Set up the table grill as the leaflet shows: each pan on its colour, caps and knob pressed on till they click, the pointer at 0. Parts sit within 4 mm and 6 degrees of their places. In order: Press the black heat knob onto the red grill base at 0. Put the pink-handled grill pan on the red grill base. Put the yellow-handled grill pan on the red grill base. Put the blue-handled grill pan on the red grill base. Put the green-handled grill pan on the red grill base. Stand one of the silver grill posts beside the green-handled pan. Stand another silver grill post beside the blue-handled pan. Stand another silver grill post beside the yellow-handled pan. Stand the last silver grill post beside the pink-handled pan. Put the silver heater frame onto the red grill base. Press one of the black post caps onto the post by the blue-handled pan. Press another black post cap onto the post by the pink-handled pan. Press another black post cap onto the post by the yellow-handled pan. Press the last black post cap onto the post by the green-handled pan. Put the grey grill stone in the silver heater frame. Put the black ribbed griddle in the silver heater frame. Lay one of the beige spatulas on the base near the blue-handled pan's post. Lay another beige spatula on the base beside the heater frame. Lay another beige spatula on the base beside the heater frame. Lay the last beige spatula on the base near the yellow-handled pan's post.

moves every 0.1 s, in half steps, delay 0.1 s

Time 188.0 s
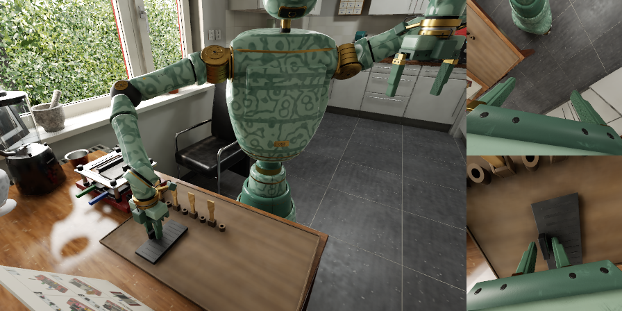C529 R436641380500600500587500451026e413545435 L609535395499600500599501510110e660489446

hold
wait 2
R499484502
R495466504
R489448512
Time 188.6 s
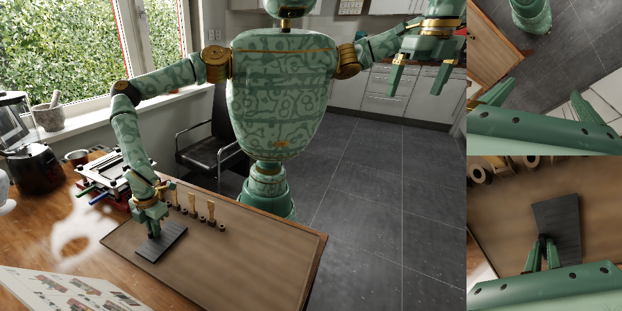C529 R436640380500600500587500451011e413544435 L609536395499600500599501510110e660489446

R477436527
R455428547
R440426564
R432424575
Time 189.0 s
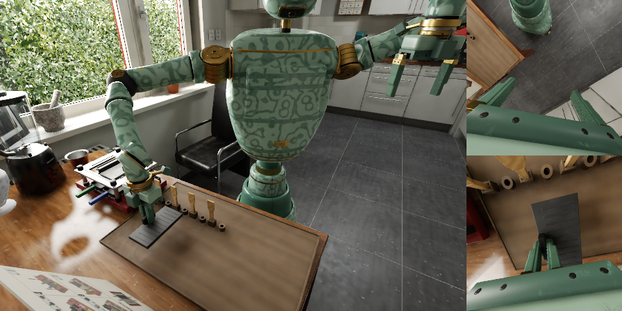C529 R431628386500600500587500451011e408536444 L609536395499600500599501510110e660489446

R428424578
R426428579e490446601
R424434582
R421448587
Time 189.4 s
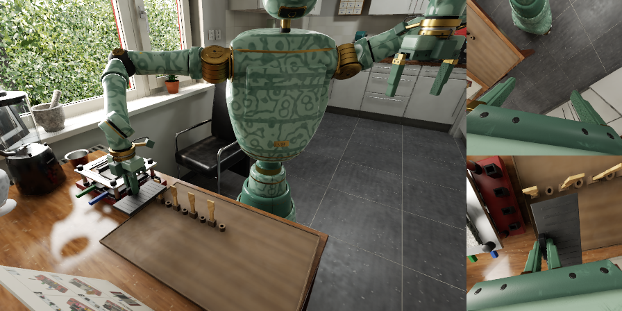C529 R416612401500600500587500452011e404524464 L609536395499600500599501510110e660489446

R415462591
R413474594e518470583
R410480595e520480578
R412488596e521486565
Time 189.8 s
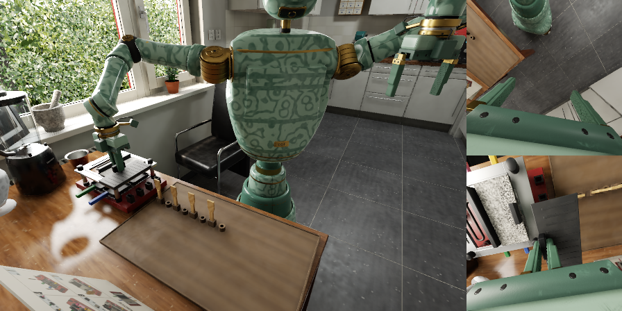C529 R398604420500600500587500451011e406515484 L609535395499600500599501510110e660489446

R410494595e520496558
R411500594e517504549
R414504593e512514538
R422510586500502500500
